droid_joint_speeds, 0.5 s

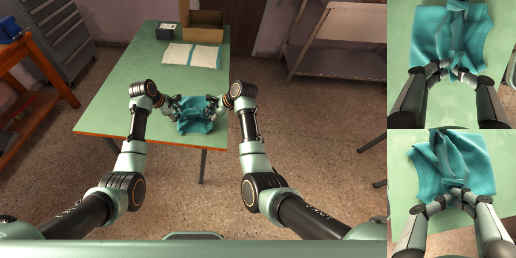R joints 30 -10 77 15 -85 10, 642 -69 69, 33 42 -85, 95 -15 29, 0, tips 0 -6 142, 12 6 144, -12 8 145. L joints 30 -10 77 15 -86 9, 640 70 71, 32 -42 -85, -95 -13 -29, 0, tips 0 7 142, 12 -10 145, -12 -9 144. Torso joints 698. Base. Head 0 54. Camera 127 0 669, 58 0 -81, 0 -100 0

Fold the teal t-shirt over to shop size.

[-0.19, -0.02, 0.12, -0.02, 0.17, -0.03, 1.00, 0.000, 0.000, 0.000, 0.000, 0.000, 0.000, 0.000, 0.000, 0.000, -0.19, -0.02, 0.12, -0.02, 0.17, -0.03, 1.00, 0.000, 0.000, 0.000, 0.000, 0.000, 0.000, 0.000, 0.000, 0.000, 0.000, 0.000, 0.000, 0.000, 0.00, 0.00]
